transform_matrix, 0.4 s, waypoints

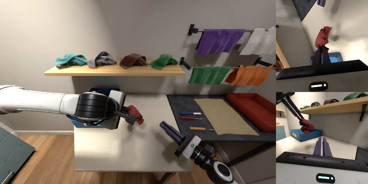R 443 -137 132, 78 63 0, 63 -78 -7, 7. L 468 59 214, 61 -18 -77, -74 23 -63, 7. Base. Head 0 38. Camera 156 0 577, 79 0 -61, 0 -100 0
right matrix: 0.047 0.626 0.778 0.443 -0.057 -0.776 0.628 -0.137 0.997 -0.074 0.000 0.132; gripper: 0.007
left matrix: -0.294 -0.739 0.607 0.468 -0.956 0.229 -0.185 0.059 -0.002 -0.634 -0.773 0.214; gripper: 0.007
base: 0.000 0.000 0.000
head: -0.002 0.659

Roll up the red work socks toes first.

right matrix: 0.047 0.626 0.778 0.443 -0.057 -0.776 0.628 -0.136 0.997 -0.074 -0.001 0.132; gripper: 0.009
left matrix: -0.315 -0.685 0.657 0.486 -0.949 0.231 -0.215 0.057 -0.005 -0.691 -0.722 0.248; gripper: 0.005
